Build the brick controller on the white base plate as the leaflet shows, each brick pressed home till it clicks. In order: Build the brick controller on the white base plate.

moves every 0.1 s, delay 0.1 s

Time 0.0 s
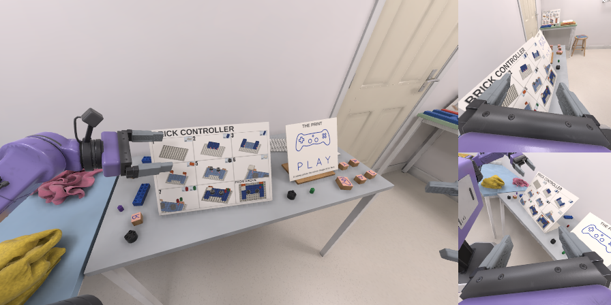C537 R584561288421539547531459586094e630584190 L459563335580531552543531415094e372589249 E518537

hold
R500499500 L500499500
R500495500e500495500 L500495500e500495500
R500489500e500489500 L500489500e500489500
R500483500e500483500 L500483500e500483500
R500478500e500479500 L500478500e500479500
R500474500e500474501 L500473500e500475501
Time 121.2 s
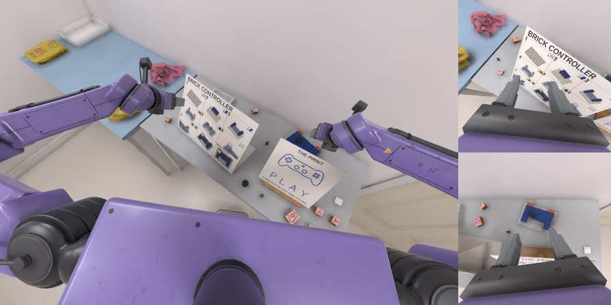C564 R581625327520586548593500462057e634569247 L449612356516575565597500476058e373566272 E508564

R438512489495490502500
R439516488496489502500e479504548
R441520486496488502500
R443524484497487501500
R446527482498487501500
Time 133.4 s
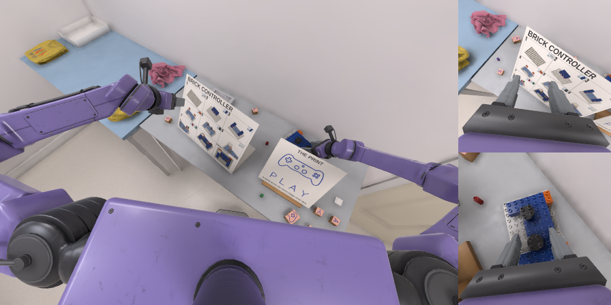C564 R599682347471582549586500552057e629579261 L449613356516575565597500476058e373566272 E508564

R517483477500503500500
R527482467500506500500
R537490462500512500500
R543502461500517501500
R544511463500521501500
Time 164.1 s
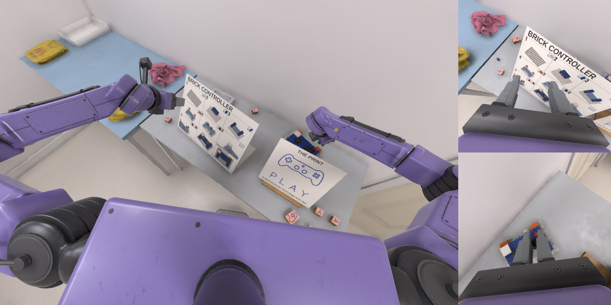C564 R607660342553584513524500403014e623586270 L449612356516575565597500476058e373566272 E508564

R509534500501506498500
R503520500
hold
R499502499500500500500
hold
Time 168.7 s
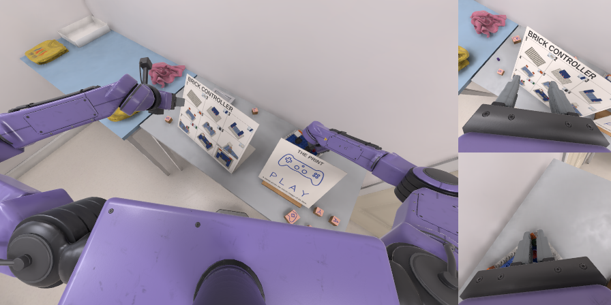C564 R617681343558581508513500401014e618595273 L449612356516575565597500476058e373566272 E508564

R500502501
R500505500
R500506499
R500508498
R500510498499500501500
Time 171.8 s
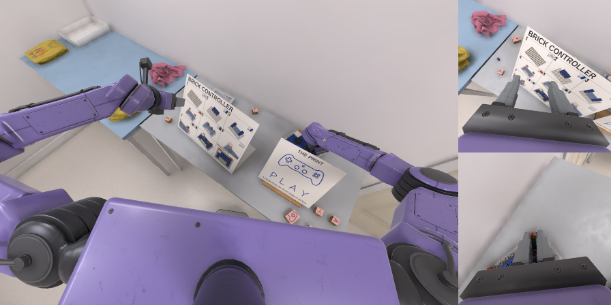C564 R618683344558581508513500401014e617596274 L450613357516574565597500476058e373566272 E508564

R500501500500500500500
hold
R500500500500500500500
hold
hold
R500500500500500500540
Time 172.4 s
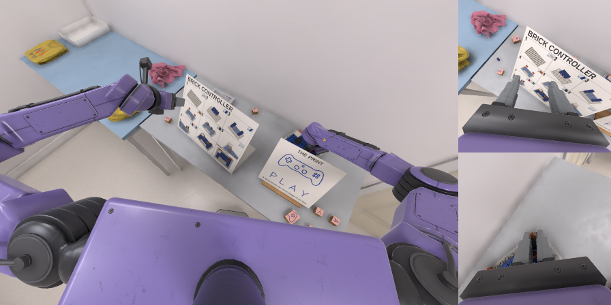C564 R617682343558581508514500401014e617596273 L449612356516575565597500476058e373566272 E508564

hold
hold
hold
R500499500
R500491500
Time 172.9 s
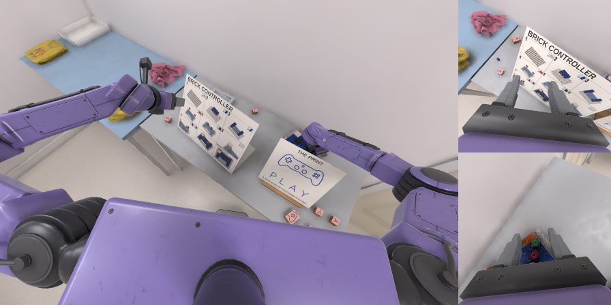C564 R617682343558581508514500401054e617596273 L449612356516575565597500476058e373566272 E508564

R501480499
R507467495500497500500e516485486
R514460489500494500500
R526462479500489501500
R535467472500485501500
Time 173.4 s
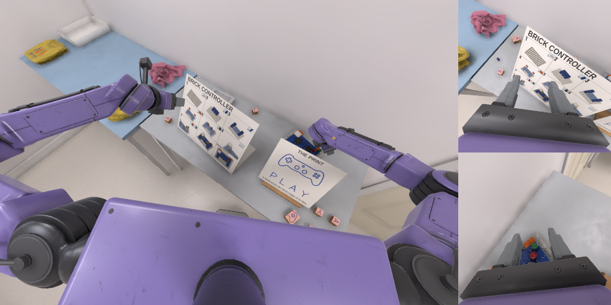C564 R620671341557581511518500402054e622591269 L450613356516575565597500476058e373566272 E508564

R542474466499482501500
R544477465499481500500
R543479466499482500500
R539481469500483500500
R532484474500486500500
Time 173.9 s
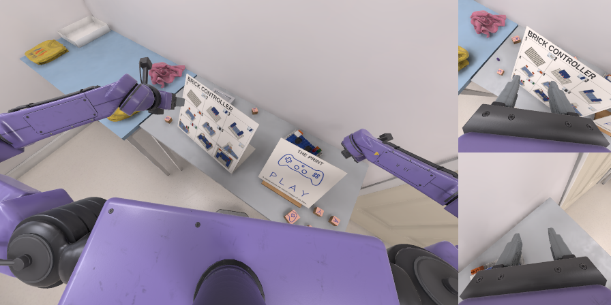C564 R638660327552582525543500410054e634580245 L449612356516575565597500476058e372566272 E508564

R524488480500489500500
R514493489
R507497495500497500500
hold
hold
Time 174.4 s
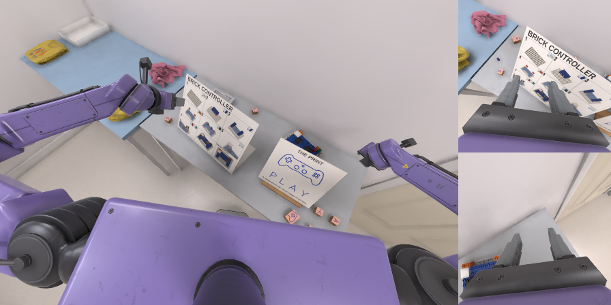C564 R646656321548582531555500416054e636574230 L449612356516575565597500476058e373566272 E508564

hold
hold
hold
hold
hold
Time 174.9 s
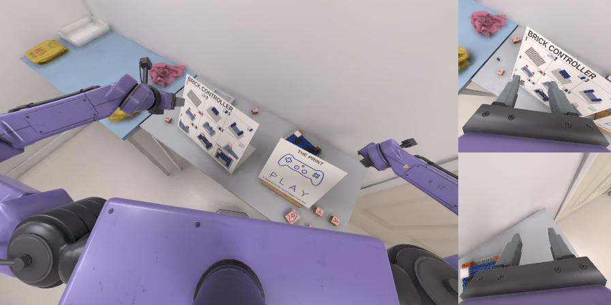C564 R646656321548582531555500416054e636574230 L449612356516575565597500476058e373566272 E508564

hold
hold
hold
hold
hold
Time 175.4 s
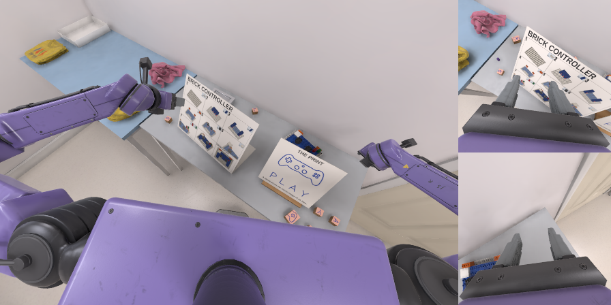C564 R646656321548582531555500416054e636574229 L449612356516575565597500476058e373566272 E508564

done
